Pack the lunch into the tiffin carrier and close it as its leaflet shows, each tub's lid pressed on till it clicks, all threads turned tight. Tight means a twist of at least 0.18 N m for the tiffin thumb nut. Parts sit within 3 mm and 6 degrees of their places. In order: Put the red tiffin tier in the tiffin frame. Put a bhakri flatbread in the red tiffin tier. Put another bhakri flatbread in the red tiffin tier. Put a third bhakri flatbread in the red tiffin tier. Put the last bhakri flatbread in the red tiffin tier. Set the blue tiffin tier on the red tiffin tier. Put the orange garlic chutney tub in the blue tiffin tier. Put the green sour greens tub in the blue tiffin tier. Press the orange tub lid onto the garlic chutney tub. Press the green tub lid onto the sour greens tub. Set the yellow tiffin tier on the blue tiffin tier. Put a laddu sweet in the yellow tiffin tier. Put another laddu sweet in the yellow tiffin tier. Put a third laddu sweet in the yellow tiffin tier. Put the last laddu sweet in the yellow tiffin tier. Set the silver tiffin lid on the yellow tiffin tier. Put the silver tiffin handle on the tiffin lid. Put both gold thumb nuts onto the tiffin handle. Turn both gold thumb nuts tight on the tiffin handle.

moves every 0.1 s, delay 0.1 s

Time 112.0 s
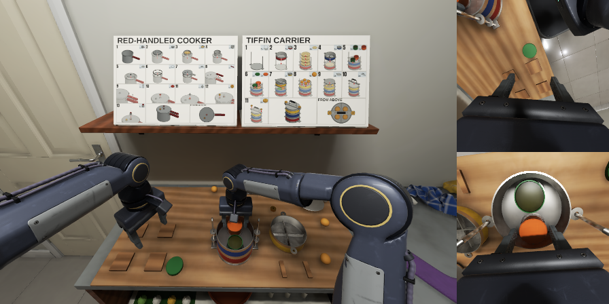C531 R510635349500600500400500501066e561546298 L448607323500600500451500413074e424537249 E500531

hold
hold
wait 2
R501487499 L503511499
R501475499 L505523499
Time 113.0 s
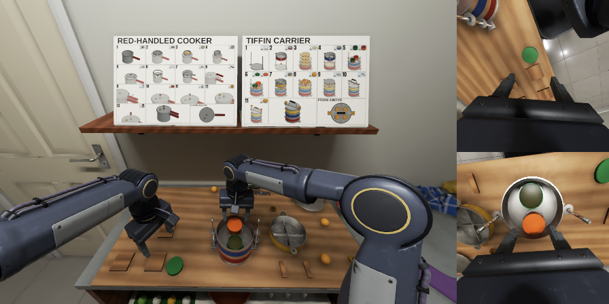C531 R511622349500600500400500501066e564543293 L452624323500600500451500413074e429536256 E500531

R547487501500501500460 L511548498500499500500
R553488501500501500460 L510544498
R557487501 L508536499e521499526
R556486501500501500467 L505524499
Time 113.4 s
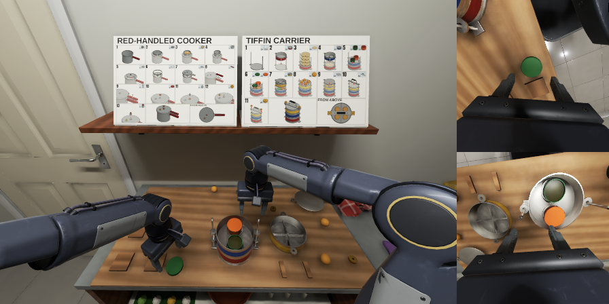C531 R528617350499600500400499502057e572541287 L455642323500600499452499413074e435535265 E500531

R556485501 L503512499
R555486501
R554487501500501499500
R553489501
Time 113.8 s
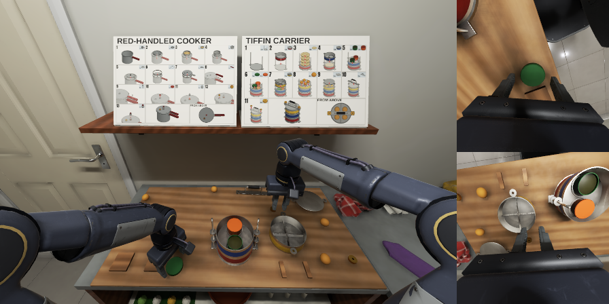C531 R554611352499600500400499503024e580540277 L457649323500600500452500413074e439535270 E500531

R541492500
R530495500
R516497499
hold
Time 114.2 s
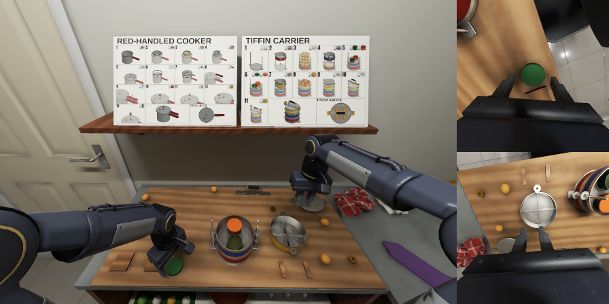C531 R570608352499600500400499504024e583540275 L457649323500600500452500413074e439535270 E500531

R500499499
hold
R499500500500501500500
hold
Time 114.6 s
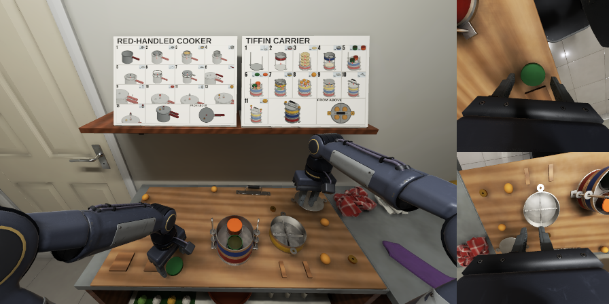C531 R571608352500600500400500504024e583540275 L457649323500600500452500413074e439535270 E500531

R500499499 L499500499
hold
L499500499
hold
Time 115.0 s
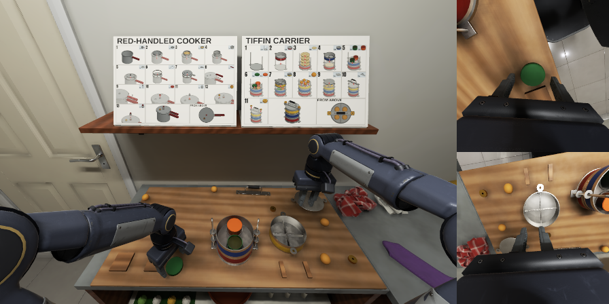C531 R571608352500600500400500505024e583540275 L456649323500600500452500413074e439535270 E500531

hold
L500504500
L500508500
L500508499
L500506499
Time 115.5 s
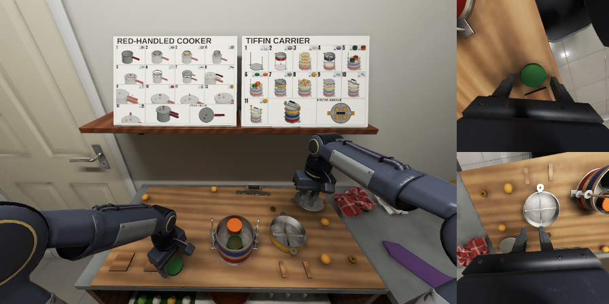C531 R571608352500600500400500505024e583540275 L456651323500600500451500413074e440536272 E500531

L500507499
L500509499
L500507499
hold
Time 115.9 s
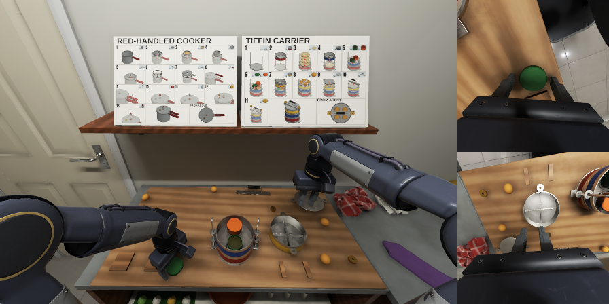C531 R571608352500600500400500505024e583540275 L456655323500600500452500413074e442536275 E500531

hold
L500499499500501500460
L500499499500501500460
L499499499501500500460
hold
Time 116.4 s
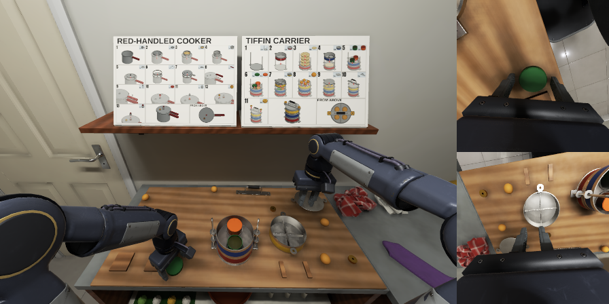C531 R571608352500600500400500505024e583540275 L456655323500600500451500413067e442536275 E500531

L500500499500500500460
L500500500500500500490
L500500500500500500490
L500500499500500500490
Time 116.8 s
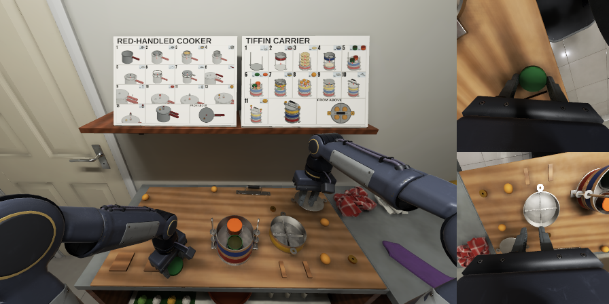C531 R571608352500600500400500505024e583540275 L456655323500600500451500413057e442536275 E500531

hold
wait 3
R503511498 L500489499500501499500
R506525498 L501478499500503500500
R509538497 L507473501500509500500
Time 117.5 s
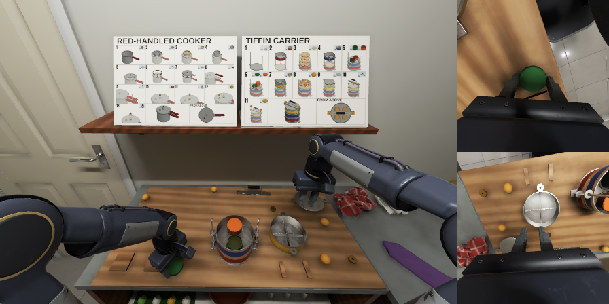C531 R572611352500600500400500505024e583540275 L457652323500600500450500413057e440535271 E500531

R512546497 L515474502500515500500
R514550497 L524474503500519500500
R513547496 L530474504500520500500
R509537497500499500500 L533474504500519500500
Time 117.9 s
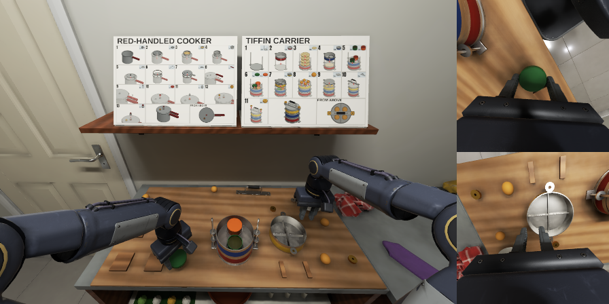C531 R577631351500600500400500505024e585542280 L464641325500600500432500427057e439535267 E500531

R506526498 L534474504500519500500
R502513498 L535477505500520500500
L535480505500520500500
L536484506500519499500
